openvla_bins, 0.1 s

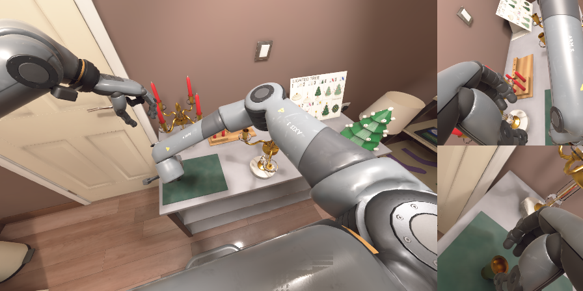R -202 127 683, -1 63 78, -27 -75 60, 35, tips 17 22 123, 26 74 124, 6 73 124, -13 40 67. L -223 -82 426, 0 63 78, -71 55 -44, 39, tips 17 -19 124, 26 -75 125, 6 -75 125, -13 -40 67. Base. Head -16 50. Camera 684, 0 -64 -77

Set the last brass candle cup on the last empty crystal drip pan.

127 132 133 128 128 128 94 128 127 128 128 128 128 128 128 129 128 128 128 128 128 128 128 128 128 105 128 128 128 128 128 128 128 128 128 128 128 128 128 128 128 128 128
